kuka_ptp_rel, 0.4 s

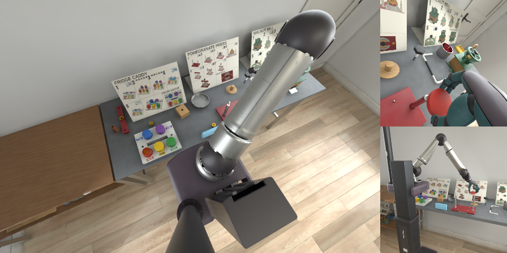R joints 62 42 1 100 -62 0 62, 347 -487 229, 0 0 -100, 49 -87 1, 52, tips 16 14 125, 25 81 125, 6 81 125, -10 42 56, -22 42 51. Torso joints 881. Base. Camera -3 126 904, 39 -17 -90, -40 -92 0

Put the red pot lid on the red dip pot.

PTP_REL {A1 -24.32, A2 -4.36, A3 -20.33, A4 14.84, A5 14.59, A6 -12.51, A7 -7.81}
GRIP(37.4)
